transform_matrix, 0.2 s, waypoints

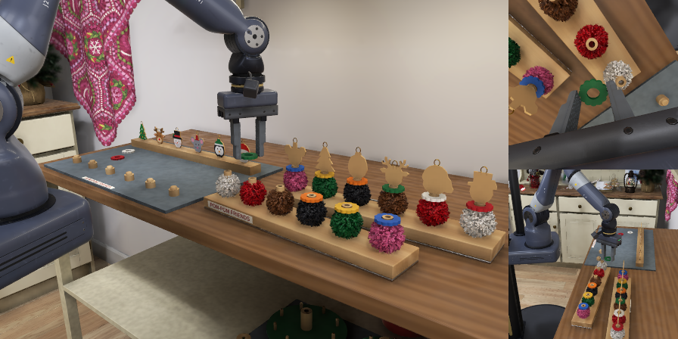R 409 -282 118, 0 1 -100, -75 67 1, 38. Base. Camera -386 -686 348, 86 42 -29, 43 -90 -3
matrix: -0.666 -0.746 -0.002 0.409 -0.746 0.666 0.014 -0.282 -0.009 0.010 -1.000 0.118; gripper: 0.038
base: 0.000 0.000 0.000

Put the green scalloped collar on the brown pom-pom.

matrix: -0.542 -0.841 -0.004 0.380 -0.841 0.541 0.014 -0.321 -0.009 0.011 -1.000 0.115; gripper: 0.033
